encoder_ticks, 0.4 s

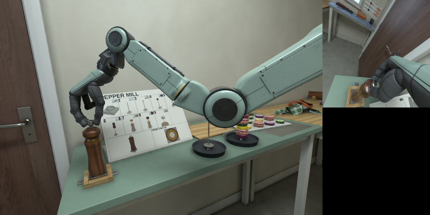R joints -7 51 80 5 -95 -7, 809 134 204, -1 0 -100, 96 28 -1, 17, tips 19 37 149, 31 73 150, 9 73 150, -13 50 72. Torso joints 588. Base. Camera 404 488 325, 40 -90 -19, -92 -39 -6
1963,2631,2956,2110,971,1971,17,19,37,149,31,73,150,9,73,150,-13,50,72,588,0,0,2048

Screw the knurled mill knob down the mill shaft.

1964,2633,2957,2111,969,1970,2,21,42,147,31,71,149,8,70,148,-13,50,72,588,0,0,2048
